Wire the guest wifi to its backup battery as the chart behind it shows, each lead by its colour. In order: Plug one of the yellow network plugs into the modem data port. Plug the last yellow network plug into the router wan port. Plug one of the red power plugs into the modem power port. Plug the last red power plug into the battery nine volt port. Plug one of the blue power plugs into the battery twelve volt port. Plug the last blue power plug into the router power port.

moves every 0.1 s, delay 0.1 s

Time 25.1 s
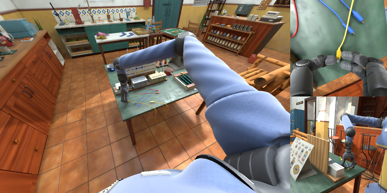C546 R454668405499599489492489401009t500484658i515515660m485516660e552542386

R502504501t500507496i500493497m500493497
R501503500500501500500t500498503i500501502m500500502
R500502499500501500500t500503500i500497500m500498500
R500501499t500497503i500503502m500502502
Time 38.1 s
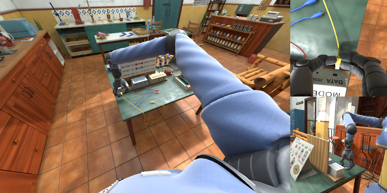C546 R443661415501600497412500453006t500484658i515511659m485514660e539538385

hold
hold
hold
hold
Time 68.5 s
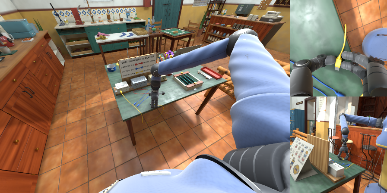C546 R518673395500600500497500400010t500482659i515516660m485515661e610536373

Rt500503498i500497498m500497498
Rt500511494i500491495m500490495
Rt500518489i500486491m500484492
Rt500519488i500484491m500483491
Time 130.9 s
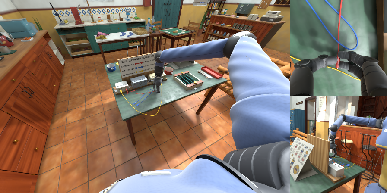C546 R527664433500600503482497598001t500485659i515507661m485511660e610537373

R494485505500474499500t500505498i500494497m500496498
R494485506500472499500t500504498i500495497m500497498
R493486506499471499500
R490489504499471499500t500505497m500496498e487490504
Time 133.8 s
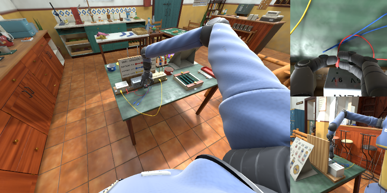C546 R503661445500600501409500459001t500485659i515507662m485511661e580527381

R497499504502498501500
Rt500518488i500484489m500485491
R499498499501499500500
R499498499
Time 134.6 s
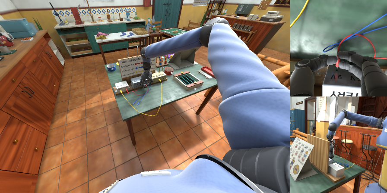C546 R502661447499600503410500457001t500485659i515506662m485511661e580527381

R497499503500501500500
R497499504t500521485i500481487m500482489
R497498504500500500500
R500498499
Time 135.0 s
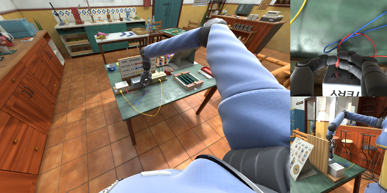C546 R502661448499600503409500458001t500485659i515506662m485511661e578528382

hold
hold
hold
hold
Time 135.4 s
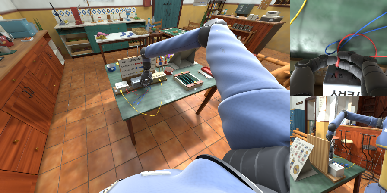C546 R502661448499600503409500457001t500485660i515506662m485511661e579528382

hold
hold
R499498499
hold
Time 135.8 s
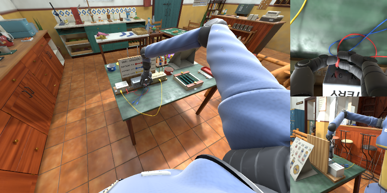C546 R502661448499600503410500457001t500485660i515506662m485511661e579528382

R499497498
R500497497
R500497497
R500497498
R499497500
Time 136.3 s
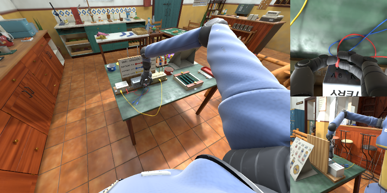C546 R502660448499600503410500457001t500485660i515506662m485511661e579527382

R499498501
R498499502
R497498504
R497498503
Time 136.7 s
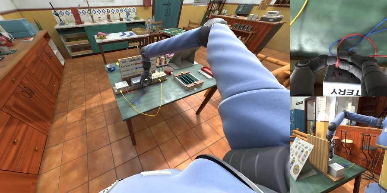C546 R502660449499600503409500457001t500485660i515506662m485511661e578527382

hold
R499498499
hold
hold
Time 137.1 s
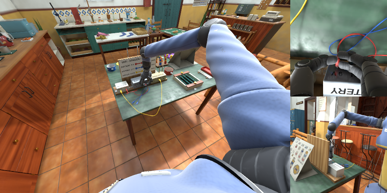C546 R501660449499600503409500457001t500485660i515506662m485511661e578527382

hold
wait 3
R498498502
R497498504
R496498505
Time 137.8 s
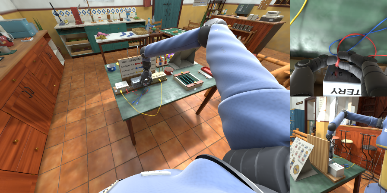C546 R501660449499600503409500458001t500485660i515506662m485511661e578528382

R496498506
R496498507
R495498509
R495498507
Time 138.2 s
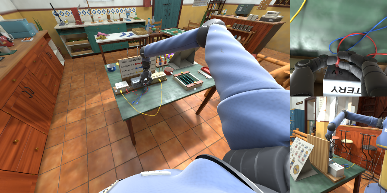C546 R501661451499600502410500457001t500485660i515506662m485511660e576528383

R495498508
hold
hold
R498498504
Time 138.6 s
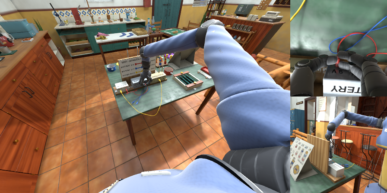C546 R500661452499600503410500457001t500485660i515506662m485511660e575529383

R499498500
R499498500
hold
hold
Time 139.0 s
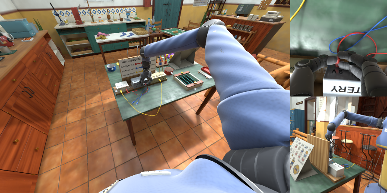C546 R501660451499600503409500457001t500485660i515506662m485511660e577528382

R499498499
R500498497
hold
hold
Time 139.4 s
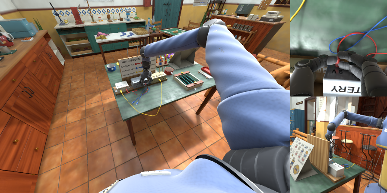C546 R501660450499600503410500457001t500485660i515506662m485511661e578528382

R500498498
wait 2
R500498498
Rt500521486i500483488m500483490
Rt500512492i500493493m500492494
R500498498t500498498i500508497m500505498
Rt500491500i500515498m500511499
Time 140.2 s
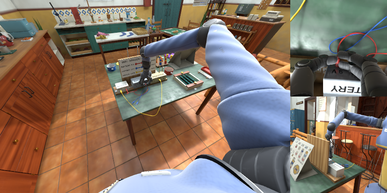C546 R501660450499600503410500457001t500485660i515507662m485511660e577528382

Rt500490501i500515499m500512500
Rt500492500m500508501
Rt500498499i500504500
Rt500500499
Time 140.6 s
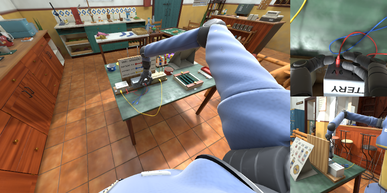C546 R501660450499600503410500457024t500476659i515522660m485522660e577528382

Ri500499500
Rm500499500
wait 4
R499498499
hold
hold
R500494497
R501488495
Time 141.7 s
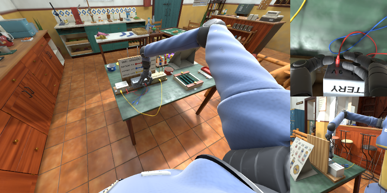C546 R501660450499600503410500457022t500476658i515522660m485521660e578528382

R502478490500499500500
R503472485500496500500i500501500m500501500
R501475480500490500500
R497483476500483500500
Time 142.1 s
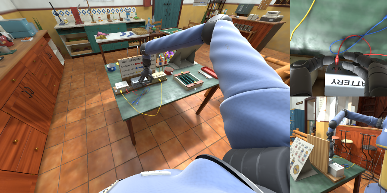C546 R502651445498600503412500453023t500476658i515522660m485522660e583521379

R493493475501476500500e505488496
R491498475501472501500e502489497
R490500474501471501500
R490500474502471500500
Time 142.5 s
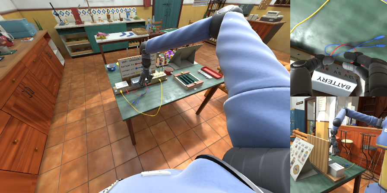C546 R499649435497600504435501424023t500476658i515523660m485522660e586515378

R490501473502471500500
R489501474502471501500
R490501475502471501500e507507500
R490500475502472500500e508507500
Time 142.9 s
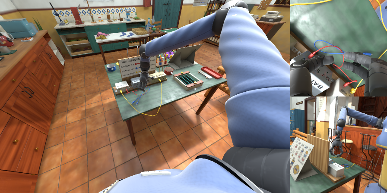C546 R494650424494600506474504403023t500476658i515523660m485522660e587514377

R490501475503472500500
R489500474503471500500
R489500473503471500500
R490501474503471500500e496494499
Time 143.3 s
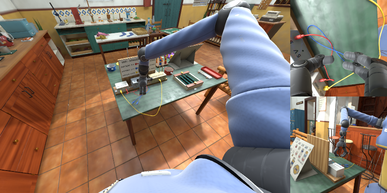C546 R490650413492599507518509402023t500476658i515523660m485522660e588512376

R490501474503471499500e496496500
R490501474504471499500e503510502
R489501475504471500500e505512502
R491504476503473500500
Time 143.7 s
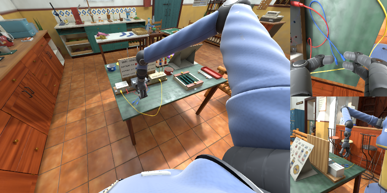C546 R486651402489599509559514420023t500476658i515523660m485522660e588513377

R492510481503479499500
R494518487502486499500e499520506
R496519492501493500500e507530506
R500515497e507525504
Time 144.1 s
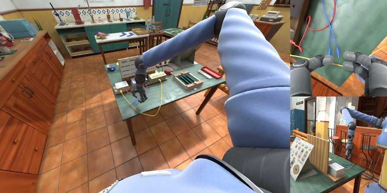C546 R482657396488599509579515441023t500476658i515523660m485522660e587519379

R501507499
R499500499
hold
hold
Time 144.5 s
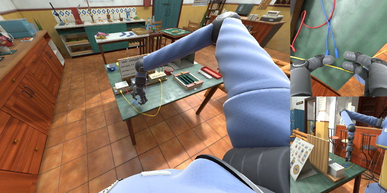C546 R482661395487599510579516441023t500476658i515523660m485522660e587522379

R498502502500498501500
R496507506500495501500
R495514508501493502500
R494519508502493502500
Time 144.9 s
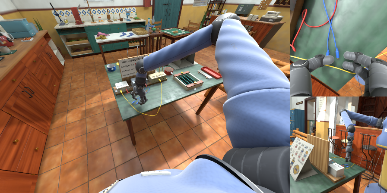C546 R481663397486599509582517445023t500476658i515523660m485522660e587525380

R497519504501495501500
R500515500
R504509496
R507503495
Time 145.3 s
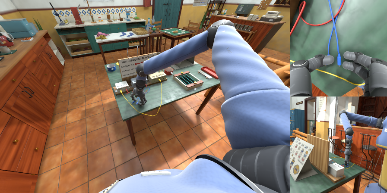C546 R481671399484598509585518450023t500476658i515523660m485522660e587530380

R508500495499500498500
R508501495497500494500
R506501496495500490500i500500501
R504501496493500488500m500500501
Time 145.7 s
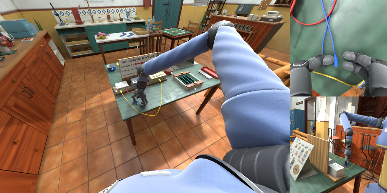C546 R484672397490599506586512450023t500476658i515522659m485522659e582528381

R503501497494500490500e470496505
R502500497497500494500
R501499498499500497500
hold
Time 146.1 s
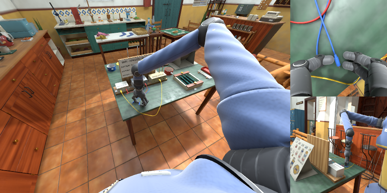C546 R486673396501600499586498450023t500476658i515522660m485522660e575526382

hold
Rt500500501
hold
R499500499500499500500
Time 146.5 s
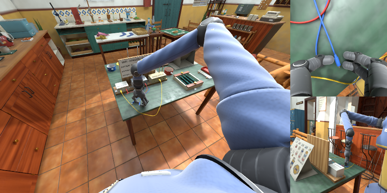C546 R486672396502600499586498449022t500477658i515522660m485522660e574526383

R499500500500496500500
R500500501500492499500t500503501i500497500m500497500
R499500501500490499500t500506497i500494497m500494497
R499500501500490500500t500514493i500488494m500488494
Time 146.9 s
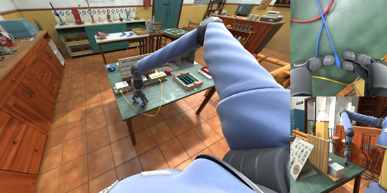C546 R486672397502600499590497457019t500479658i515521660m485521660e573526383

R500500500500494500500t500518490i500485492m500485492
R500499499500498500500t500512494i500490496m500489496
R499498499t500507497i500494499m500493498
Rt500504499i500497501m500495500
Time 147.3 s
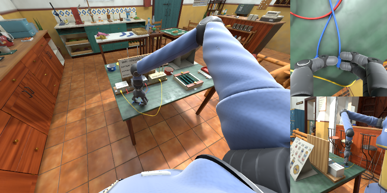C546 R486673397502600499593497464004t500487655i515512656m485514657e573525383

Rt500502500i500499501m500497501
R500500500t500499502i500501502m500499502
Rt500500501i500500501m500498501
hold
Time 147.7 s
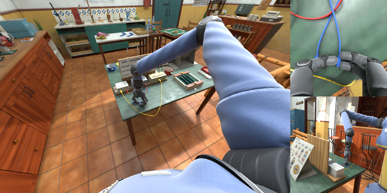C546 R486673397502600499593497464004t500486657i515512658m485513658e573525383

Ri500499500
Rt500501500
R499500500
hold
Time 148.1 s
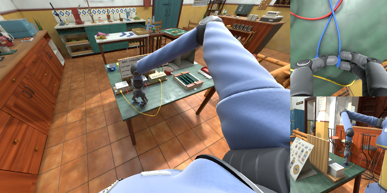C546 R486672397502600499593497464004t500486657i515512659m485513659e573525383

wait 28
R499499499
hold
hold
R500499499
Ri500499500
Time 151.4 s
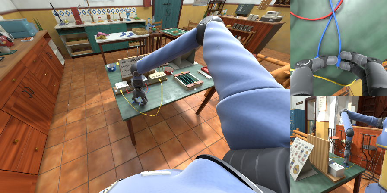C546 R486672397502600499593497464004t500486657i515513659m485513659e573525383

Rt500499500i500502500m500501500
Rt500495501i500505501m500505501
Rt500494501i500507501m500506501
Rt500494501i500505501m500506501
